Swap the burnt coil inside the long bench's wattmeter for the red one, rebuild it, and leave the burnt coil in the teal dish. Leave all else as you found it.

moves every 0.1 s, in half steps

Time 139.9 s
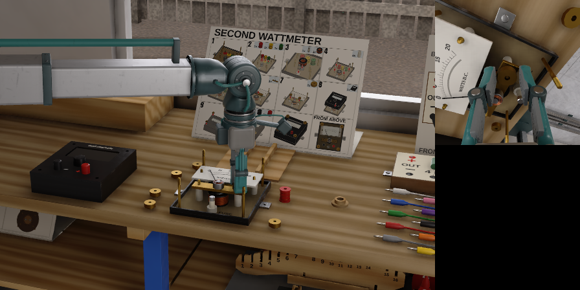C522 R515657594500600500505500400030e491599589

R500500500500658500500
R500500500500658500500
R500500500500656500500
R500500500500656500500
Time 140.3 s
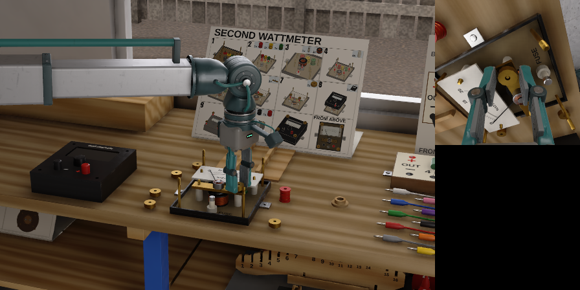C522 R515657594500600500425500434030e491599589

R500500500500656500500
R500500500500656500500
R500500500500656500500
R500500500499656499500
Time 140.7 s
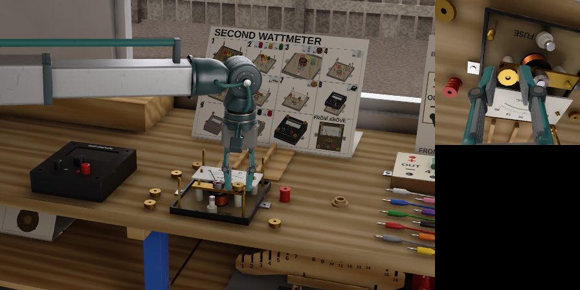C522 R515657594500600500401500517030e491599589

R500500500499656499500
R500500500499656499500
R500500500500630500483
R500500500500582500500
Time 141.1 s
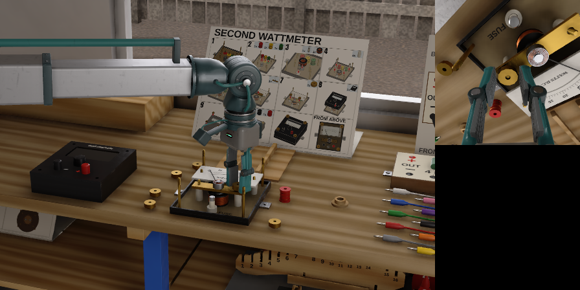C522 R515657594500600500446500584030e491599589

R500500500500538500500
hold
hold
hold
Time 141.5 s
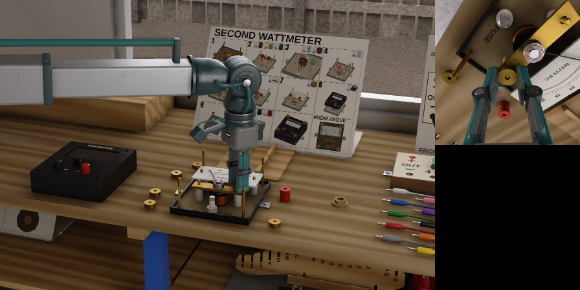C522 R515657594500600500455500589023e491599589

hold
hold
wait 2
R500500500500450500500
R500500500500400500500
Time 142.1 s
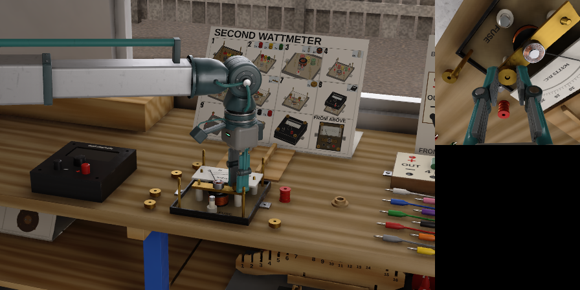C522 R515657594500600500450500587022e491599589

R500500500500360500500
R500500500500348500500
R500500500500344500500
R500500500500344500500
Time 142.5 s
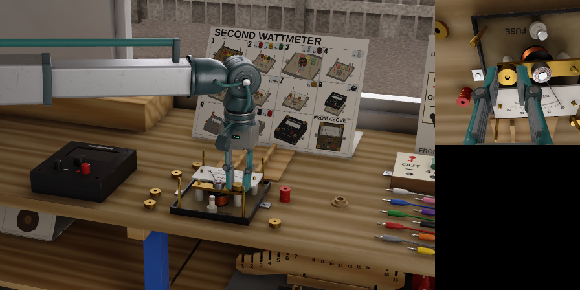C522 R515657594500600499406500533022e491599589

R501500499501344501500
R501500499501344501500
R501500499501344501500
R501500499500344500500
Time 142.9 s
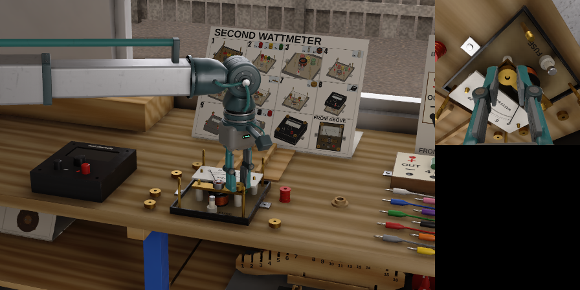C522 R515657594500600500422500438022e491599589

R501500499500344500500
R501500499500344500500
R501500499500342500500
R503500500500342500500
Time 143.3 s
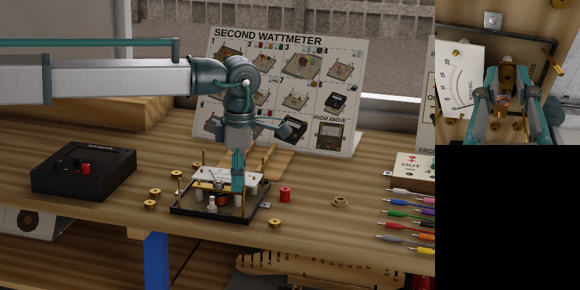C522 R515657594500600500500500400022e491599589

R501500501500344500500
R501500501500344500500
R501500501500344500500
R503500500500344500500
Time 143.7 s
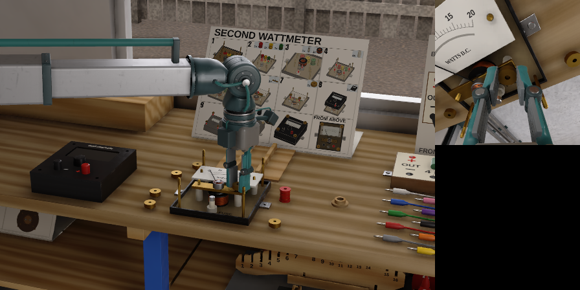C522 R515657594500600500578500437022e491599589

R500500500500344500500
R500500500500342500500
R501500501500342500500
R501500501500342500500
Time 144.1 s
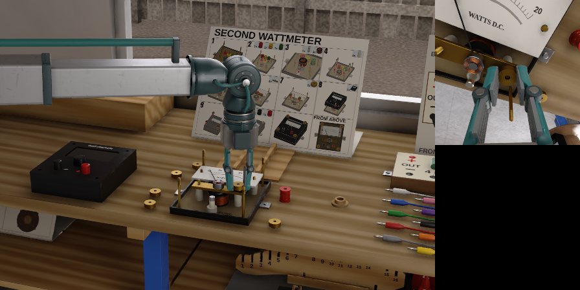C522 R515657594500600500597500522022e491599589

R500500500500344500500
R500500500500344500500
R500500500500344500500
R500500500500352500510
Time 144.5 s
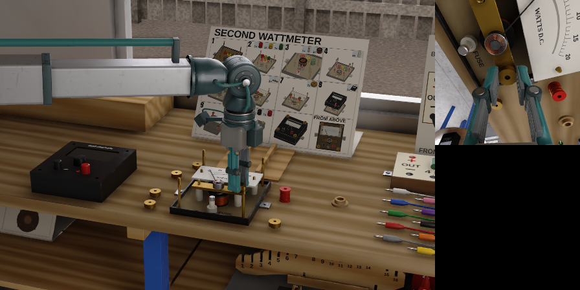C522 R515657594500600500544500590022e491599589

R500500500500390500508
R500500500500442500500
R500502500500522500500
R500502500500588500500
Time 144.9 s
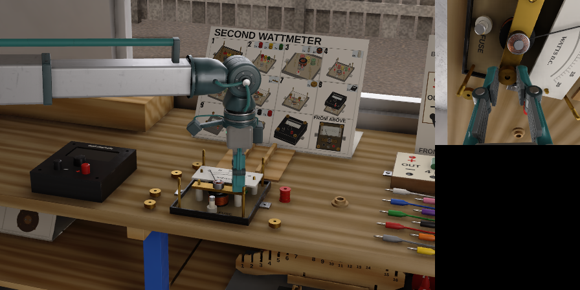C522 R515657594500600500502500600022e491599589

R500502500500632500500
R500500500500650500500
R500500500500654500500
R500498500500656500500
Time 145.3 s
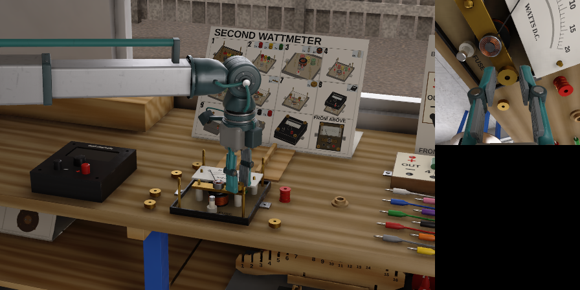C522 R515657594500600500573500569030e491599589

R500500500500656500500
R500500500500658500500
R500500500500658500500
R500500500500656500500
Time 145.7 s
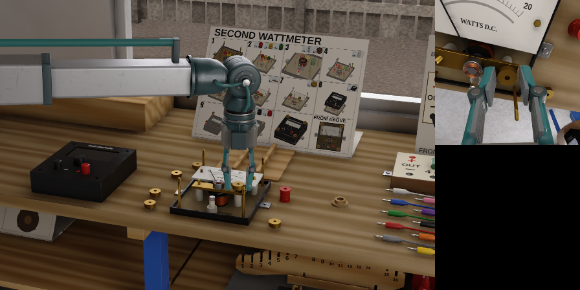C522 R515657594500600500599500486030e491599589

R500500500500656500500
R500500500500656500500
R500500500500656500500
R500500500500656500500
